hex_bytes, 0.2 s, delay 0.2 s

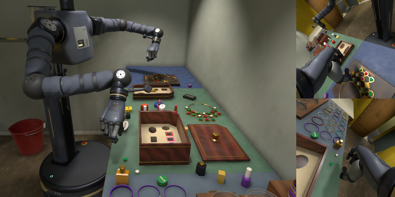R -97 425 626, -1 100 -5, -17 -5 -98, 16, tips 17 25 106, 17 68 108, 6 44 74, -10 40 66, -21 39 60. L 22 351 1501, -2 100 -4, 38 5 93, 16, tips 17 -25 106, 17 -69 107, 6 -43 74, -10 -40 66, -22 -39 60. Base. Camera 1290, 1 39 92, 100 -2 0

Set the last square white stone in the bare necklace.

89E8CA9477F77E0A67D61800800800800800800800800800800800800800800800800800800800800800D50800800800800800800800800800800800800800800800800800800
